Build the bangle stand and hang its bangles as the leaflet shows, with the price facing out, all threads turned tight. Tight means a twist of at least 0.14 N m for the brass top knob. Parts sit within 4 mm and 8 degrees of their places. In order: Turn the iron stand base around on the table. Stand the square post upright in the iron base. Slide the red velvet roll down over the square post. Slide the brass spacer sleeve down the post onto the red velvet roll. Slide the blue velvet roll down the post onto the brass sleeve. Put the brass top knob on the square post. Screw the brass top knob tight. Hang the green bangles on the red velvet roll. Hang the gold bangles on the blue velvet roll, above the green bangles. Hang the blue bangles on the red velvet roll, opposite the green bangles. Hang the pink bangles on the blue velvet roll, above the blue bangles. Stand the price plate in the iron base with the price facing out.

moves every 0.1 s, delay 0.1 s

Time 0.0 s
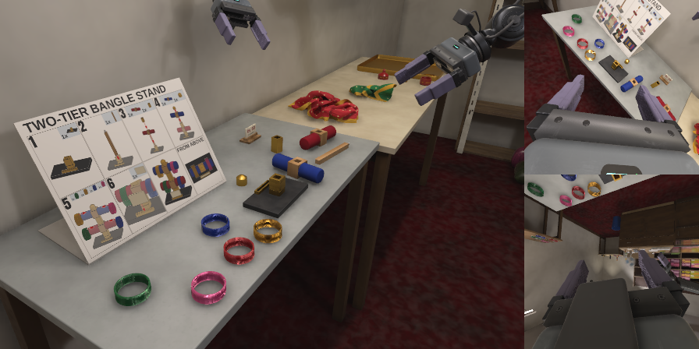C529 R495543492539557428577521560094e497509608 L579559453419558498487485598094e700504491

hold
B498504497
B494515490
B489529481
B485541473
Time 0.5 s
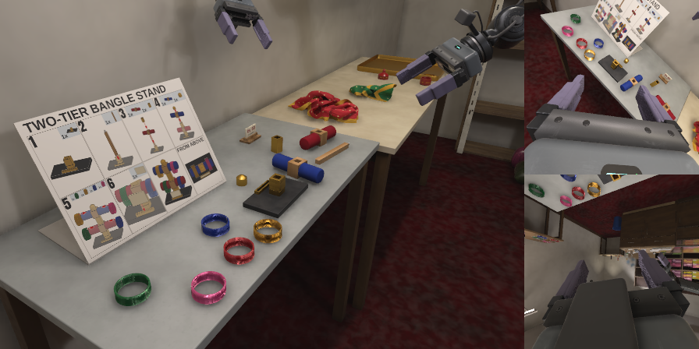C529 R499542494537557427579521557094e505509610 L582559453418558501490485598094e705504487

B483549468
B482552466
B482549467
B485542472
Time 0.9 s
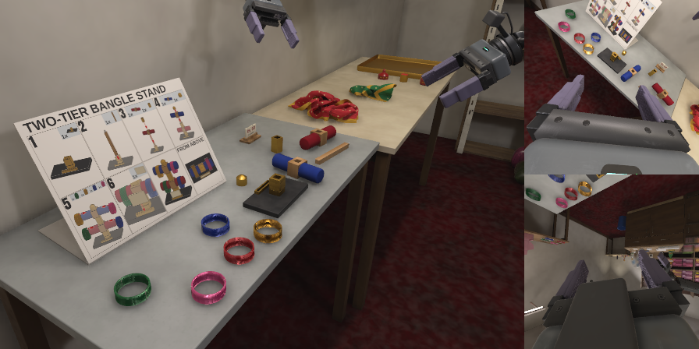C529 R517543499530557424585521549094e534509614 L595559450419558509500485599094e720504471

B489531479
B494517488
hold
hold
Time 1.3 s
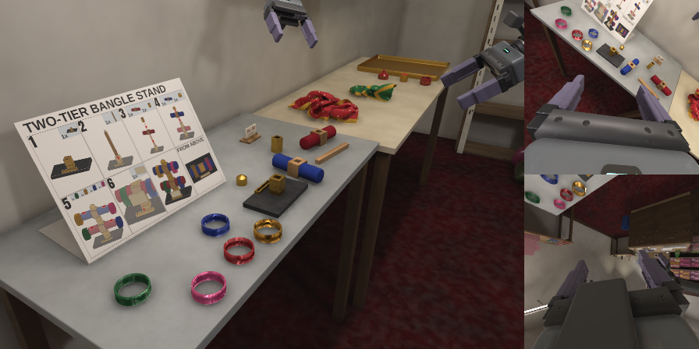C529 R524543501526557422587521545094e546509615 L600559448419558512504485599094e725504464

hold
hold
hold
hold
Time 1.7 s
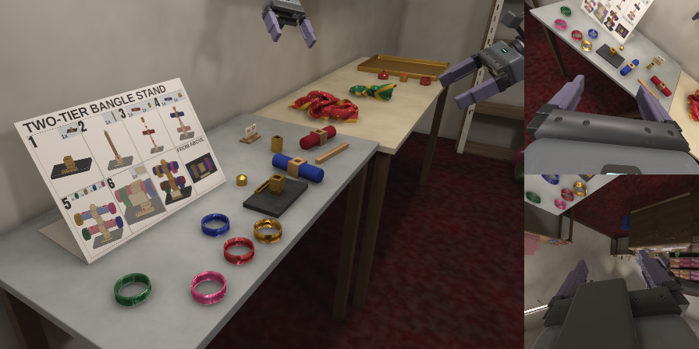C529 R523543501526557422587521545094e545509615 L599559448419558512504485599094e725504464

R500501498
R499502496
R498505491502501499500
R497509486505503498500
R496512482509505497500
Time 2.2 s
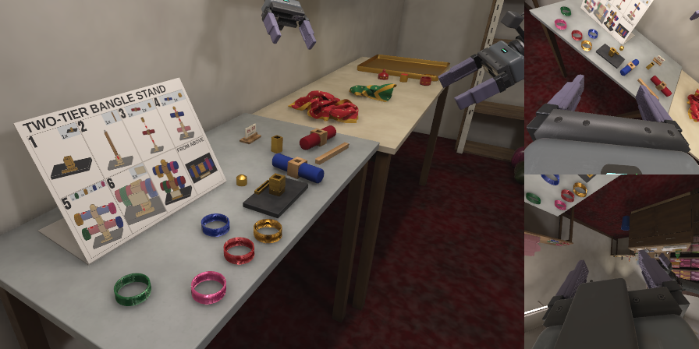C529 R522544498526559424587519545094e543510611 L600559448419558512504485599094e725504464

R495514480512507495500e485498476
R495514481515510494500e480494475
R495514483517512494500e481495472
R495513484518513494500e480492469
